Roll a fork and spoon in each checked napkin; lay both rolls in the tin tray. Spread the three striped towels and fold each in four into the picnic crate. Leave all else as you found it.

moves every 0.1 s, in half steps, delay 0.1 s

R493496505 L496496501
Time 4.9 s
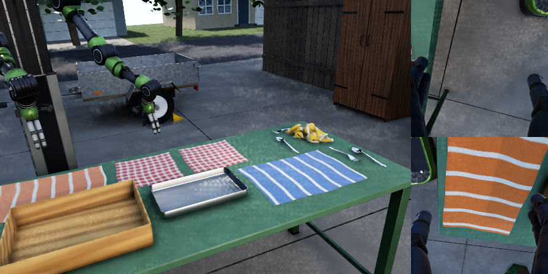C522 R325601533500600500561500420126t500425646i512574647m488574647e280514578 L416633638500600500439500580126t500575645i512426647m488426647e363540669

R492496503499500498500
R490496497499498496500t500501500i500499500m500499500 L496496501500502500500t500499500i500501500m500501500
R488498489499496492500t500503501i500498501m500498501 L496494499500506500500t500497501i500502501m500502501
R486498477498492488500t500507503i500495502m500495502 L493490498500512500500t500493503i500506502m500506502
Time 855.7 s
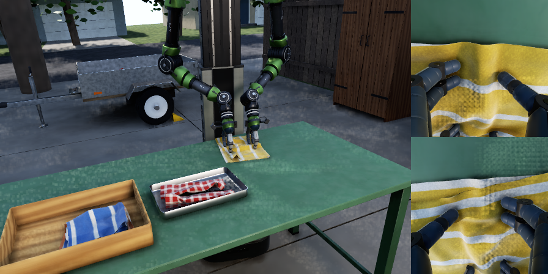C522 R518653608500600500484500599052t500466645i512534646m488535646e449554659 L550654614500600502516502401045t500530644i512469646m488469646e596553687

Rt500510498i500490499m500490499 Lt500489498
Rt500504500i500494500m500494500 Lt500496500i500504500
Rt500500501i500497501 Lt500501502i500502501m500502501
Ri500499501 Lt500502502i500500501m500500501
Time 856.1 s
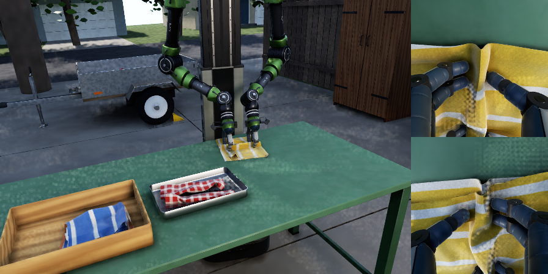C522 R518654609500600500484500599028t500478643i512523645m488523645e449554659 L550654615500600503516503401022t500518642i512478645m488478645e595553687

Rt500498501i500500501m500500501 Lt500503502m500499501
Rt500494501i500505501m500505501 Lt500507502i500496501m500496501
Rt500489502i500510501m500509501 L500502500t500512502i500493501m500493501
Rt500488501i500511501m500511501 Lt500513502i500492501m500492501
Rt500489501i500511501m500510501 Lt500512502i500493501m500493501
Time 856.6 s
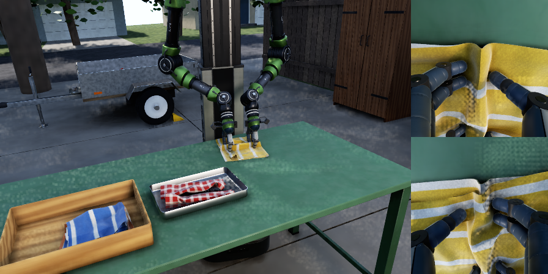C522 R518654608500600500484500599037t500472644i512527645m488527646e449554659 L550654614500600502516502401032t500523644i512474646m488475646e595553687

Rt500491501i500509501m500508501 Lt500510502i500495501m500494501
Ri500507501m500507501 Lt500509502
Rt500496501i500506501m500506501 Lt500508501i500498500
Rt500502500i500499500m500499500 Lt500499500i500502500m500502500
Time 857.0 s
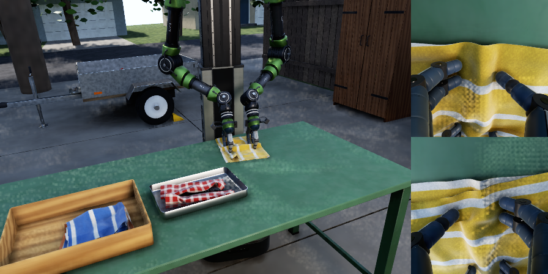C522 R518653608500600500484500599054t500464645i512535646m488535646e449554659 L550653614500600502516502401046t500531645i512469647m488468647e596553687

Rt500510498i500492499m500492499 Lt500492499i500506499m500507499
Rt500517496i500487498m500487498 Lt500486497i500511498m500511498
Rt500517496i500487498m500487498 Lt500484496i500512497m500512497
Rt500513497i500489498m500488498 Lt500487497i500511498m500510498
Rt500505500i500494500m500493500 Lt500495499i500506499m500505499
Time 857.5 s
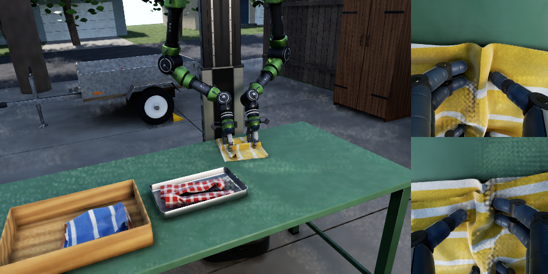C522 R518654609500600500484500599030t500478642i512525644m488525645e449554659 L550654614500600502516502401025t500520643i512477645m488478645e595553687

Rt500500502i500498501m500497501 Lt500500501i500502501
R500500500t500494503i500503502m500503502 L500500500502500499500t500506502i500497501m500497501
Rt500491503i500506502m500506502 Lt500509503i500495502m500495502
Rt500492502i500507502m500507502 L500500500t500509503i500494502m500494502
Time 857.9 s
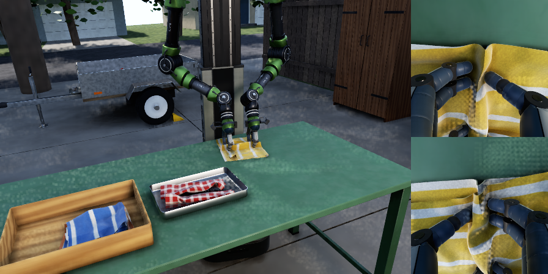C522 R518654609500600500484500599021t500481643i512520644m488519645e449554659 L550654615500600503516503401016t500516642i512482645m488482644e595553686

Rt500496502i500505502m500505502 Lt500507503i500496502m500497502
Rt500497502i500504502m500505502 Lt500506502
R499504503502500499500t500501500i500501501m500500501 Lt500501501i500501500m500501500
Rt500508498i500494499m500494499 Lt500493498i500507498m500506498
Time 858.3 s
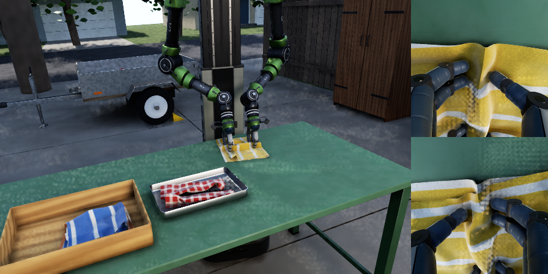C522 R518653608500600500484500599031t500475645i512523646m488523646e449554659 L550653614500600503516503401027t500521645i512477647m488478647e595553686

Rt500515495i500489497m500489497 Lt500487496i500512497m500510497
R498504501t500515495i500488497m500488497 L501502502503500501500t500486495i500512496m500511497
Rt500511496i500490498m500490497 L500500500t500489496i500510497m500509497
Rt500506498m500493498 Lm500507498
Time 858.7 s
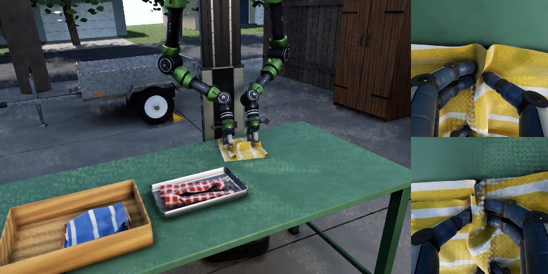C522 R518654609500600501484499599010t500487642i512515644m488515644e449554659 L550654615500600504516504401007t500511641i512487644m488486644e595553686

Rt500505499i500495499m500494499 Lt500496499i500505499m500505499
Rt500503500i500497500m500496500 Lt500497500i500503500
Rt500504499i500496499m500495499 Lt500496500i500504500m500504500
R500498500503500501500t500504499i500495499m500495499 Lt500495499i500505499
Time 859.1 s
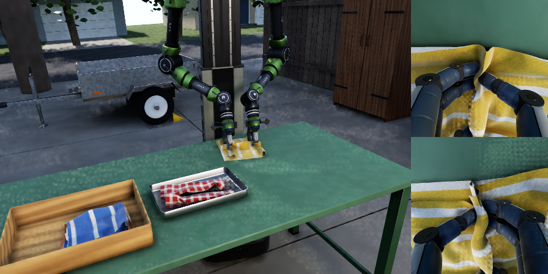C522 R518654608500600501484499599001t500492641i512510644m488509644e449554659 L550654614500600504516504401000t500507641i512491643m488491643e595553687

Rt500506499i500494499m500494499 Lt500494498i500506498m500506498
Rt500506498m500494498 L501500502502500499500i500506498m500506498
Rt500507498i500494498m500493498 Lt500494498
Rt500508497i500493497m500492497 L500500500503500501500i500507498m500506498
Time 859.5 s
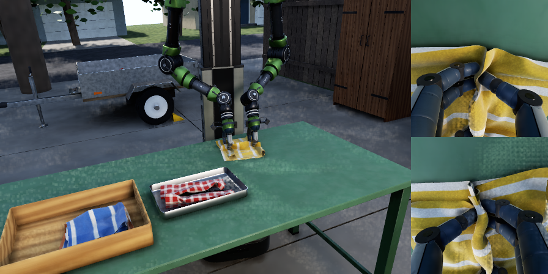C522 R518654608500600502484498599000t500492642i512509644m488509644e449554659 L550654614500600505516505401000t500506641i512492644m488491644e595553686

R499500503502500499500 Lt500493498m500507498
Lt500493497
R498500501503500501500i500492497 L500498500502500499500t500492497i500508497m500508497
R500500500503500501500
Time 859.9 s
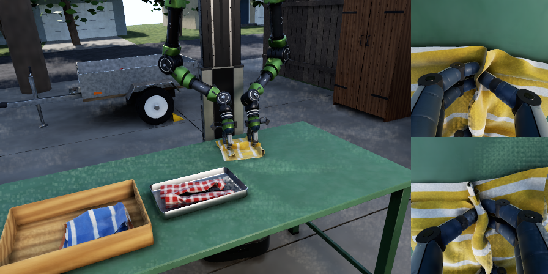C522 R518654609500600503484497599000t500492642i512509644m488509645e449554659 L550654614499600506516506401000t500506642i512492645m488491645e594553687

hold
hold
Lt500492496
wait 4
L501500502
hold
L501502504
hold
